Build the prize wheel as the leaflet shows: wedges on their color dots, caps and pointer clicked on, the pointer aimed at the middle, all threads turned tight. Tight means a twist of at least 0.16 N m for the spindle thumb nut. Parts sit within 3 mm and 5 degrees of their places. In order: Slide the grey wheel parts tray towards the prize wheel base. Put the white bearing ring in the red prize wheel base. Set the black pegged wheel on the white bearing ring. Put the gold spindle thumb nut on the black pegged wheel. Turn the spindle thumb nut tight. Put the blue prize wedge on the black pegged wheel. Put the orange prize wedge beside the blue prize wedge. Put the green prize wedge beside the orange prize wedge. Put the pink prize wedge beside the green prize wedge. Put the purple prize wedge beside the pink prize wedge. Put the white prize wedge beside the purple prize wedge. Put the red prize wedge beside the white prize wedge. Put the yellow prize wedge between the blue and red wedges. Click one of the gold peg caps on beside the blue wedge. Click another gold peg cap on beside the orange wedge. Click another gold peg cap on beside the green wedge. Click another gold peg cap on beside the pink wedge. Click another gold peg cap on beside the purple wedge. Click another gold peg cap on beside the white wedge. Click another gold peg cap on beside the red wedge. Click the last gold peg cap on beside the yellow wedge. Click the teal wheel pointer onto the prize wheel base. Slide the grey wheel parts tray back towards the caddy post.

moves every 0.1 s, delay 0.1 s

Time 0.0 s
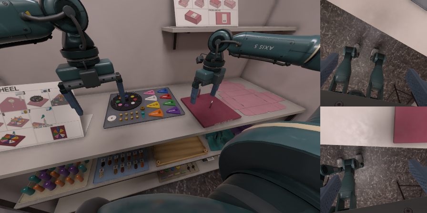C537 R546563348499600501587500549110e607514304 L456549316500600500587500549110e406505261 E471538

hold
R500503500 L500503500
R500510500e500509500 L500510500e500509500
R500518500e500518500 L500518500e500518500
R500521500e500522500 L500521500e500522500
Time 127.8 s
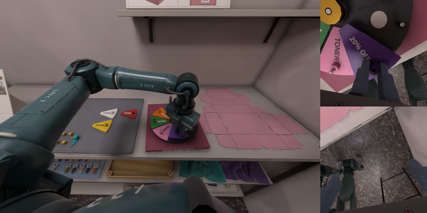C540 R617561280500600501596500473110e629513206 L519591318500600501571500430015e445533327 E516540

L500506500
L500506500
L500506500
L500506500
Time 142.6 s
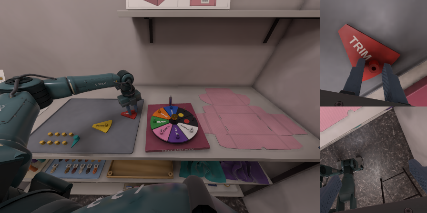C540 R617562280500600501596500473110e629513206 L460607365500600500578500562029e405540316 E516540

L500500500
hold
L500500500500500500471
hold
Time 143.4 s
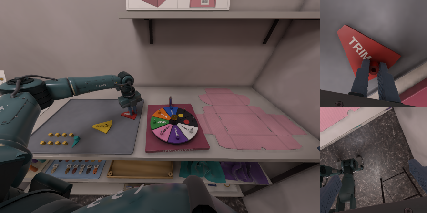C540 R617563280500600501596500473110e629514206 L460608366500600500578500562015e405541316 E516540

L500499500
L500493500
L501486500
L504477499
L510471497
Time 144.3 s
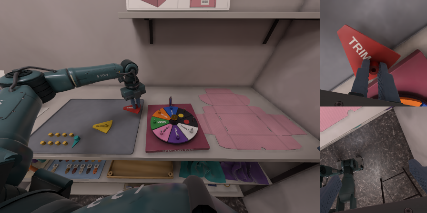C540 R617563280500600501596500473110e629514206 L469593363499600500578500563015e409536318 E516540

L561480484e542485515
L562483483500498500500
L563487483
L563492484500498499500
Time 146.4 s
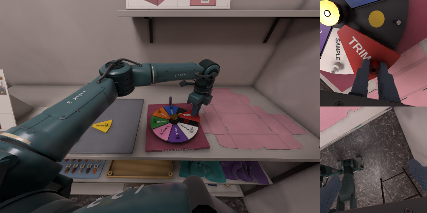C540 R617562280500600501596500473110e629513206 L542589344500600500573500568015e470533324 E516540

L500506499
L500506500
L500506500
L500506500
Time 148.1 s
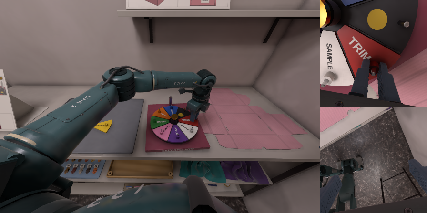C540 R617562280500600501596500473110e629513206 L542598344500600500573500568015e470537324 E516540

hold
hold
L500499500
L500493500
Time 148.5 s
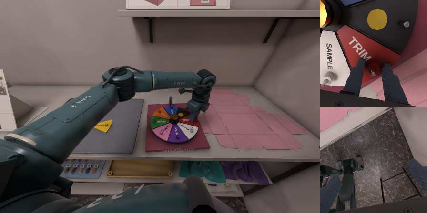C540 R617562280500600501596500473110e629513206 L542598344500600500573500568029e470537324 E516540

L499486500
L493477500
L485473500
L471472500
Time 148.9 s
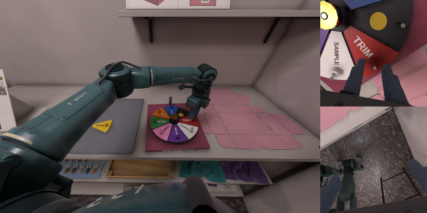C540 R617562280500600501596500473110e629513206 L540591344500600500574500568029e468534324 E516540

L457476499
L445483500
L438491499
L435498499e436496497
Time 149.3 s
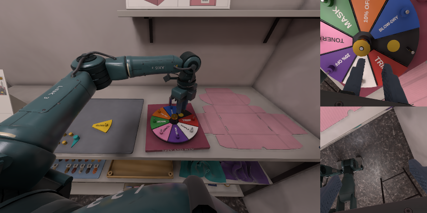C540 R617562280500600501596500473110e629513206 L521582344500600501573500568029e451529327 E516540

L434502499
L434505499
L434505499
L434506499
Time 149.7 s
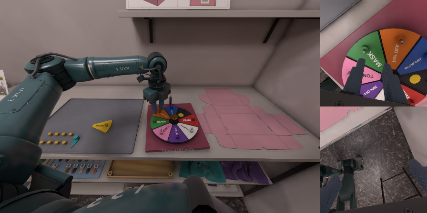C540 R617562280500600501596500473110e629513206 L494583343500600500573499568029e424529324 E516540

L434506499
L435507499
L436508500
L436510500e456506462
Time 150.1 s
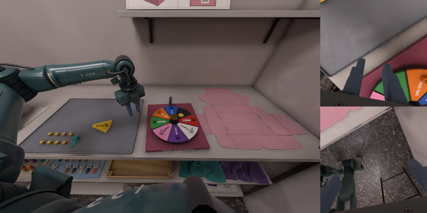C540 R617562280500600501596500473110e629513206 L466586343500600500573500568029e401532313 E516540

L437511499e462504461
L443512499
L450514499
L459514500
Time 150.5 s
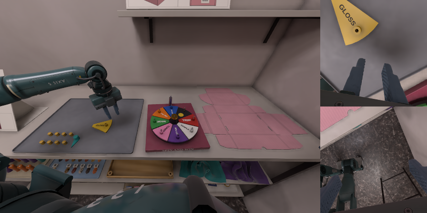C540 R617562280500600501596500473110e629513206 L441590343500600500574500568029e384535297 E516540

L469515500
L482513500
L491511500
L496506500
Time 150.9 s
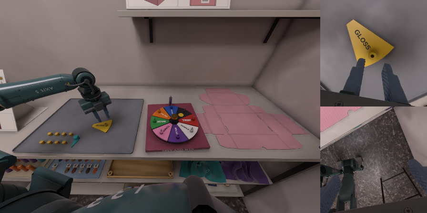C540 R617562280500600501596500473110e629513206 L430596342500600500574500568029e379537288 E516540

hold
L500500500
L501500500500501500500
hold
hold
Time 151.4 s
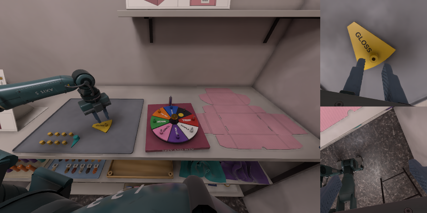C540 R617562280500600501596500473110e629513206 L429597342500600500574500567029e378538288 E516540

L500508500
L500516500
L500519500
L501517500
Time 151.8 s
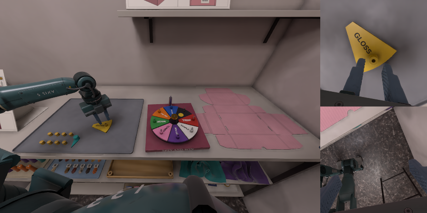C540 R617562280500600501596500473110e629513206 L429600342500600500574500567029e378538288 E516540

L500515500
L500512500
hold
L500502500
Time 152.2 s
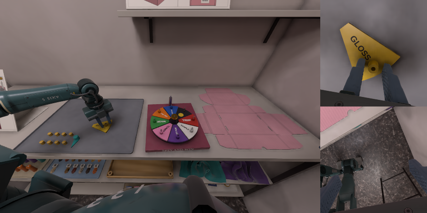C540 R617562280500600501596500473110e629513206 L429607342500600500574500567029e379539289 E516540

L500500500
hold
L500500500500500500471
hold
hold
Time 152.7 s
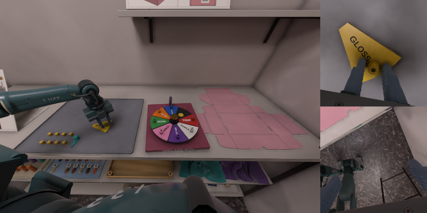C540 R617562280500600501596500473110e629513206 L429607342500600500574500567023e379539289 E516540

hold
L500498500
L500493500
L501486500
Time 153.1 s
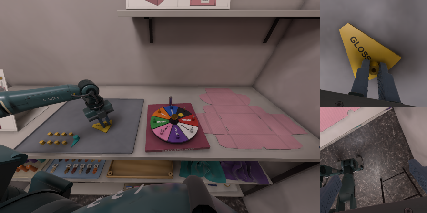C540 R617562280500600501596500473110e629513206 L429607342500600500574500567015e379539289 E516540

L507478501500498500500
L515472503500496500500
L531472506500493500500
L545475508500490500500e522489531
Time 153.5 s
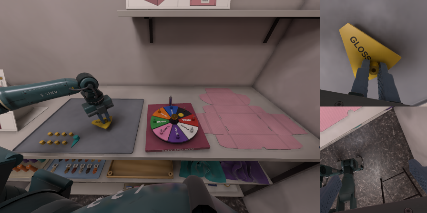C540 R617562280500600501596500473110e629513206 L432599343500600500572500569015e380538290 E516540

L556478510500487500500
L562481511500485500500
L566485511500484500500
L567487512500484500500
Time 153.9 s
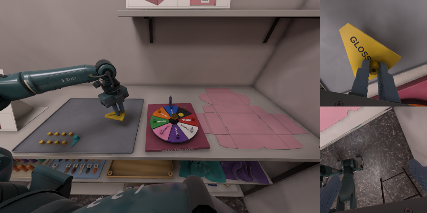C540 R617562280500600501596500473110e629513206 L454589347500600500559500581015e392533305 E516540

L567489512500484499500
L567491512500484499500
L568493512501484499500
L568494512501484500500e563492520
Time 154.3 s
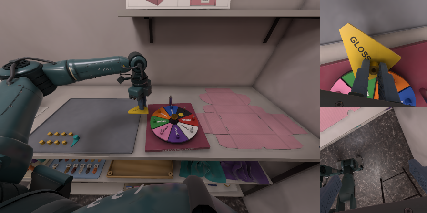C540 R617562280500600501596500473110e629513206 L482584352500600499538501592015e415531320 E516540

L568496512500484500500e565493514
L567497512500484499500
L561501511501485499500
L555504510501487500500
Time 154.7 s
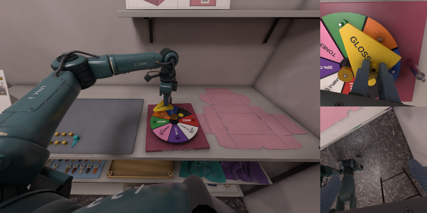C540 R617562280500600501596500473110e629513206 L511583357500600499516501599015e442529327 E516540

L544509509501489500500
L534511507501492499500
L521512506501495499500
L511511503500497500500
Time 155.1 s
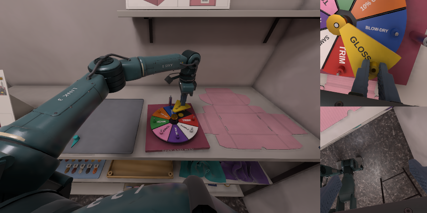C540 R617562280500600501596500473110e629513206 L530585360500600500500500600015e464531325 E516540

L504507502
hold
hold
hold
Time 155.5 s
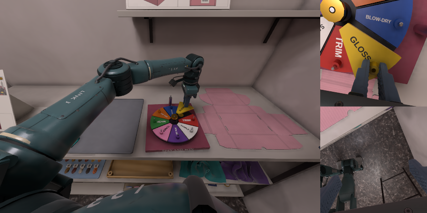C540 R617562280500600501596500473110e629513206 L533588361500600500497500600015e468533324 E516540

L500501500
L500503500500501499500
L500504500
L500505500
L500506500
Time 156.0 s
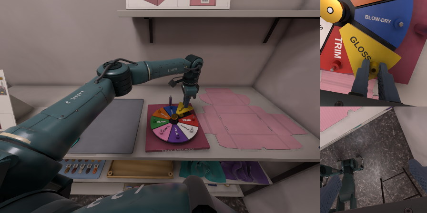C540 R617562280500600501596500473110e629513206 L533589361501600500498500600015e467533325 E516540

L500506500
L500506500
L500506500
L500506500
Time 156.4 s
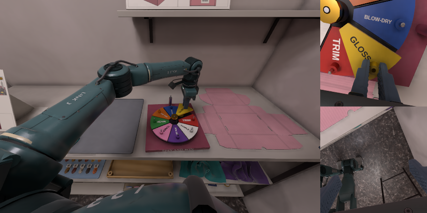C540 R617562280500600501596500473110e629513206 L533592361501600500498500600015e467534325 E516540

L500505500
L500506500
L500506500
L500506500
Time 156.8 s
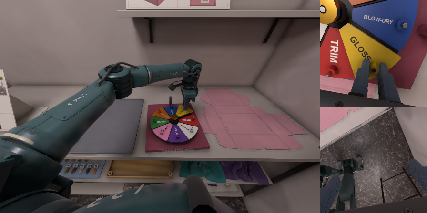C540 R617562280500600501596500473110e629513206 L533594361501600500498500600015e467536325 E516540

L500506500
L500506500
L500506500
L500505500
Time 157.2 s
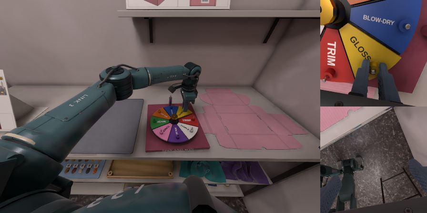C540 R617562280500600501596500473110e629513206 L533597361501600500498500600015e468537325 E516540

L500504500
hold
hold
L500501500500500500514
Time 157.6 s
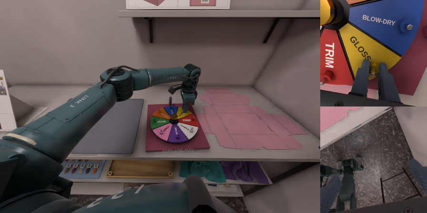C540 R617562280500600501596500473110e629513206 L533598361500600500498500600015e468538325 E516540

hold
hold
hold
L500498500
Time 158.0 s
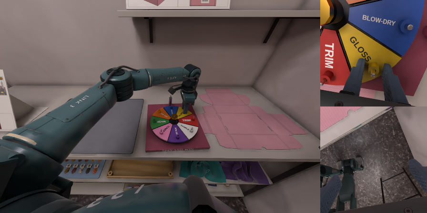C540 R617562280500600501596500473110e629513206 L533599361500600500498500600029e468538325 E516540

L500493500
L498486499
L490481497
L478480495
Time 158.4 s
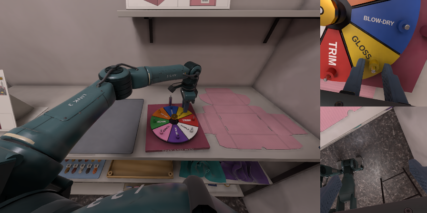C540 R617562280500600501596500473110e629513206 L533595361501600500498500600029e467536325 E516540

L463483493
L452486490
L443489487
L438492486
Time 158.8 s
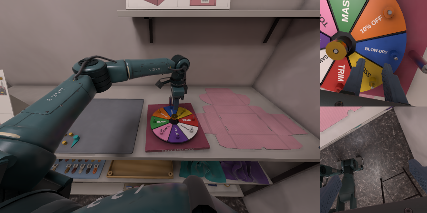C540 R617562280500600501596500473110e629513206 L516588357501600500498500600029e450532327 E516540

L436496485
L435498485
L435500485e438498479
L436501486
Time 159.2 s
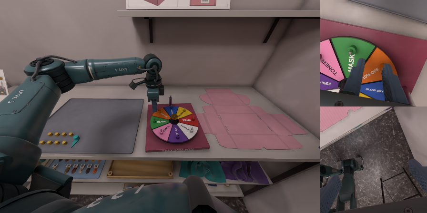C540 R617562280500600501596500473110e629513206 L490586351501600500498500600029e423531324 E516540

L435502485
L435503485
L436504486500500501500
L436504486
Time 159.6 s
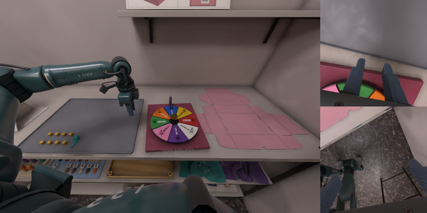C540 R617562280500600501596500473110e629513206 L463587345501600500498500600029e399532311 E516540

L436505486
L436505485
L436506485
L436506486
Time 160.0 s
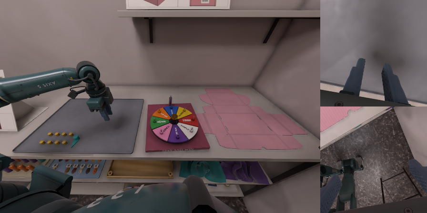C540 R617562280500600501596500473110e629513206 L436589339501600500498500600029e381536292 E516540

L436508486
L438508486
L443509487
L450510489e494507466
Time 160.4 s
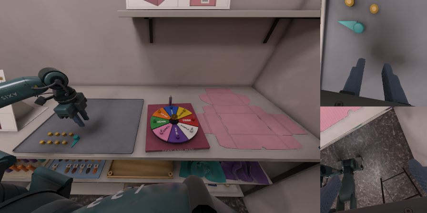C540 R617562280500600501596500473110e629513206 L409592333501600500498500600029e371539270 E516540

L459511491e497507475
L468511493e498505482
L480510496
L489510497
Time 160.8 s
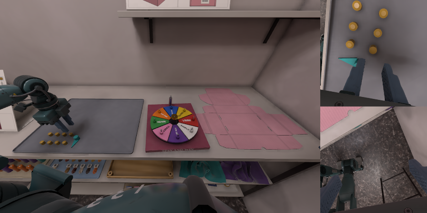C540 R617562280500600501596500473110e629513206 L393597329501600500498500600029e369541259 E516540

L495505499
hold
hold
L501501500500500501495
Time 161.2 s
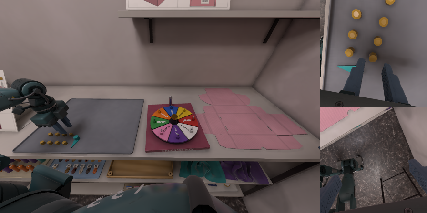C540 R617562280500600501596500473110e629513206 L391599328500600500498500600029e369541257 E516540

L500508500
L500515499
L500519499
L500518500
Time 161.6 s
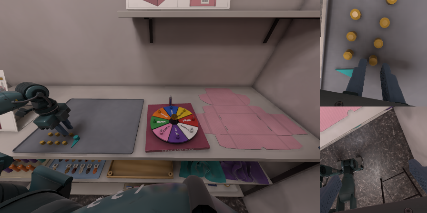C540 R617562280500600501596500473110e629513206 L391603328499600500498500600024e369541257 E516540

L500515500
L500511500
L500506500
hold
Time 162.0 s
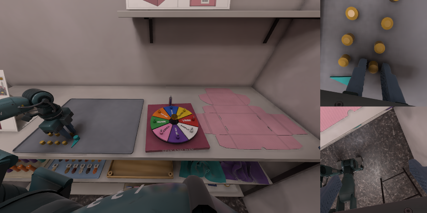C540 R617562280500600501596500473110e629513206 L391609328499600500498500600024e369541258 E516540

hold
hold
L500500500500501499476
hold
L500500500500500500500
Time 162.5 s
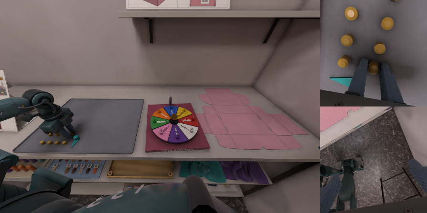C540 R617562280500600501596500473110e629513206 L391609328500600500499500600016e369541258 E516540

hold
hold
hold
L500496500
L500490500
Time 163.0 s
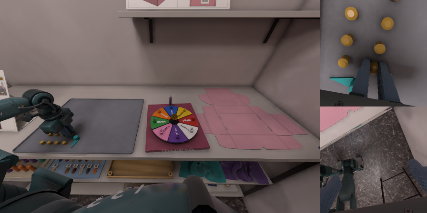C540 R617562280500600501596500473110e629513206 L391609328500600500499500600014e369541258 E516540

L503483501
L509476503
L521474507
L536476511
